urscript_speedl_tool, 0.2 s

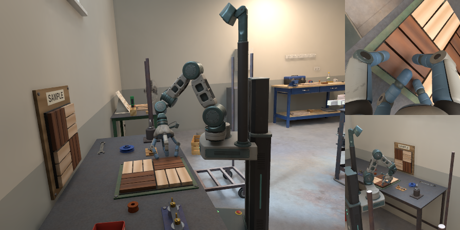R -57 421 1108, 8 87 -50, -99 0 -16, 79, tips 0 -50 160, 41 0 158, 0 48 160, 13 0 136. Base. Camera 467, -1 19 98, 100 6 0

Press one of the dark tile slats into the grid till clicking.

speedl(in_tool([0.002, 0.000, -0.003, 0.00, 0.00, 0.00]), a=5)
rq_move(127)
set_thumb([0.000, 0.006, -0.013])
set_index([0.000, 0.000, 0.000])
set_middle([0.000, 0.015, -0.014])
set_ring([0.000, 0.000, 0.000])
set_base([0.000, 0.000, 0.00])
